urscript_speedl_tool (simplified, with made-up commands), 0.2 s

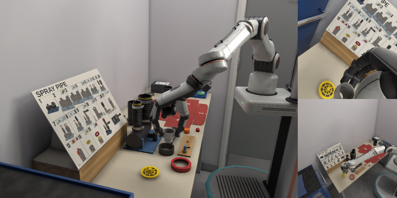R 80 391 786, 0 100 -1, -98 0 21, 38, tips 21 37 176, 34 95 178, 9 96 177, -14 60 80, -31 59 72. Base. Camera 586, 0 32 95, 100 -1 0

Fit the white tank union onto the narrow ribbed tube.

speedl(in_tool([-0.159, 0.136, -0.160, 0.03, 0.03, -0.01]), a=5)
rq_move(212)
set_thumb([0.000, 0.000, 0.000])
set_index([0.000, 0.000, 0.000])
set_middle([0.000, 0.000, 0.000])
set_ring([0.000, 0.000, 0.000])
set_little([0.000, 0.000, 0.000])
set_base([0.000, 0.000, 0.00])
